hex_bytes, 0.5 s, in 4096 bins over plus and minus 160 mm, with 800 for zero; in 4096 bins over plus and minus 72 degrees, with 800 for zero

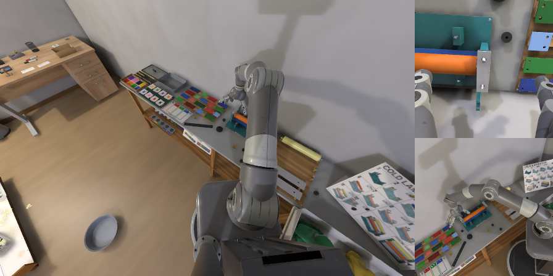R 211 757 759, 1 100 -2, -78 2 63, 152, tips 0 -92 176, 30 125 157, 0 91 178, -30 125 157. Base. Camera 896, 0 84 54, 100 0 0

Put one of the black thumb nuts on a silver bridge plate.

8DB8D56ED7F57FA53834A8008F17F98008008008006E37F6800800800800800800
